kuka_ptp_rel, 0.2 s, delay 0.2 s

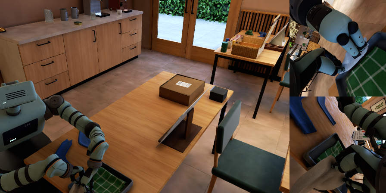R joints 105 34 -53 69 119 -86 -22, 657 42 81, 20 1 -98, -13 99 -2, 0, tips 13 31 104, 17 44 103, 3 42 107. L joints 96 31 -28 61 102 -97 -17, 729 46 80, 21 1 -98, -17 99 -2, 0, tips 15 -30 105, 18 -41 105, 4 -40 105. Torso joints 54. Base. Camera 1350 -315 968, -57 65 -50, 75 67 2

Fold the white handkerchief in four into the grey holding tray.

R: PTP_REL {A1 0.74, A2 -2.07, A3 -0.60, A4 -1.71, A5 -1.21, A6 0.44, A7 0.34}
R: GRIP(0.1)
L: PTP_REL {A1 -1.49, A2 1.30, A3 1.14, A4 0.68, A5 1.27, A6 -0.14, A7 -1.23}
